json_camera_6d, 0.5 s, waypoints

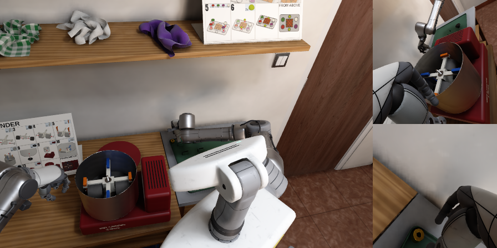R -61 71 1472, -8 74 67, -31 -66 69, 21, tips 16 25 122, 17 77 124, 7 47 80, -11 43 71. L -422 230 870, -15 69 71, -62 50 -61, 10, tips 15 -32 134, 16 -70 136, 7 -46 80, -11 -43 71. Base. Camera 1915, 7 -73 -67
{"right": {"position": [-0.061, 0.071, 1.472], "rotation": [-0.948, 0.157, -0.277, -0.309, -0.659, 0.686], "gripper": 0.021, "thumb": [0.016, 0.025, 0.122], "index": [0.017, 0.077, 0.124], "middle": [0.007, 0.047, 0.080], "ring": [-0.011, 0.043, 0.071]}, "left": {"position": [-0.422, 0.230, 0.870], "rotation": [0.771, 0.529, -0.354, -0.619, 0.497, -0.608], "gripper": 0.010, "thumb": [0.015, -0.032, 0.134], "index": [0.016, -0.070, 0.136], "middle": [0.007, -0.046, 0.080], "ring": [-0.011, -0.043, 0.071]}, "base": [0.000, 0.000, 0.000]}

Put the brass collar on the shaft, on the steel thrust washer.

{"right": {"position": [-0.073, 0.089, 1.482], "rotation": [-0.951, 0.151, -0.271, -0.301, -0.660, 0.688], "gripper": 0.021, "thumb": [0.015, 0.025, 0.122], "index": [0.017, 0.076, 0.124], "middle": [0.007, 0.047, 0.080], "ring": [-0.011, 0.043, 0.071]}, "left": {"position": [-0.422, 0.230, 0.870], "rotation": [0.771, 0.529, -0.354, -0.619, 0.497, -0.607], "gripper": 0.011, "thumb": [0.015, -0.032, 0.134], "index": [0.016, -0.070, 0.136], "middle": [0.007, -0.047, 0.079], "ring": [-0.011, -0.043, 0.071]}, "base": [0.000, 0.000, 0.000]}
